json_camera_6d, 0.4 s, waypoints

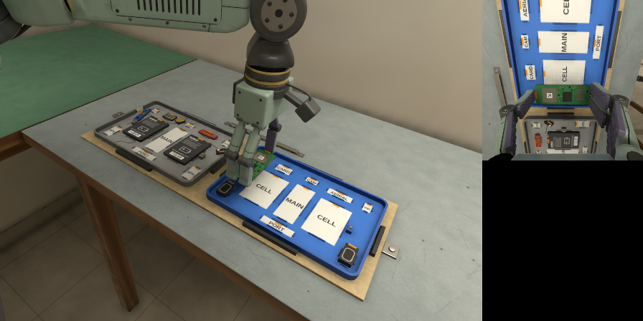R 25 0 534, -7 78 62, -56 48 -68, 91. Camera 381, 7 -78 -62
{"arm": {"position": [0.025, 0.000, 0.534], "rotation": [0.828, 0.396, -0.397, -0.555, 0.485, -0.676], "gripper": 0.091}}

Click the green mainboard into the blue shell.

{"arm": {"position": [0.093, 0.047, 0.511], "rotation": [0.828, 0.393, -0.400, -0.556, 0.485, -0.674], "gripper": 0.080}}
